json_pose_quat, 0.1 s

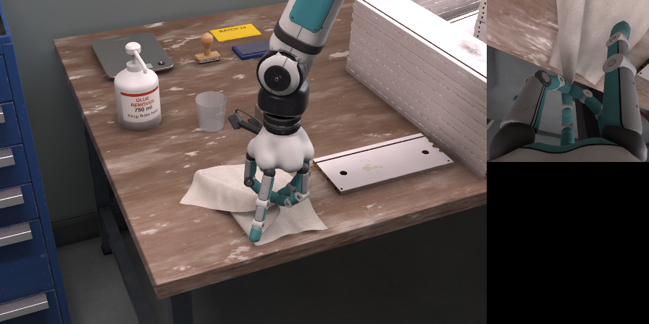R 497 29 84, 0 0 -100, -96 -28 -1, 0, tips 0 -5 134, 95 -31 143, 7 5 134, -5 5 135, -95 -31 143. Camera 213 875 797, 31 -75 -58, -92 -38 0
{"arm": {"position": [0.497, 0.029, 0.084], "rotation": [0.003, -0.802, 0.598, -0.001], "gripper": 0.000, "thumb": [0.000, -0.005, 0.134], "index": [0.095, -0.031, 0.143], "middle": [0.007, 0.005, 0.134], "ring": [-0.005, 0.005, 0.135], "little": [-0.095, -0.031, 0.143]}}

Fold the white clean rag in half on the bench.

{"arm": {"position": [0.488, 0.023, 0.082], "rotation": [-0.001, -0.786, 0.618, 0.001], "thumb": [0.000, 0.002, 0.128], "index": [0.099, -0.032, 0.140], "middle": [0.002, 0.002, 0.130], "ring": [0.000, 0.000, 0.130], "little": [-0.099, -0.032, 0.140]}}
